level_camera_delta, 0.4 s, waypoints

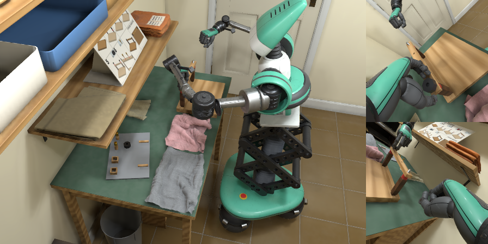R 132 1123 1913, -40 86 -32, -68 -51 -53, 0, tips 35 65 102, 20 42 64, 5 40 64, -10 38 59, -22 37 55. L 3 1108 1513, 0 100 0, -41 0 -91, 51, tips 15 -14 124, 24 -79 126, 7 -80 126, -10 -40 66, -21 -39 59. Base. Camera 1286, 0 67 74, 100 0 0

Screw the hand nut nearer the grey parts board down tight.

Rt500500501i500500500m500500500r500499500l500500500 L500499500500453500501t500500500i500500500m500500500r500500500l500500500 B500500500
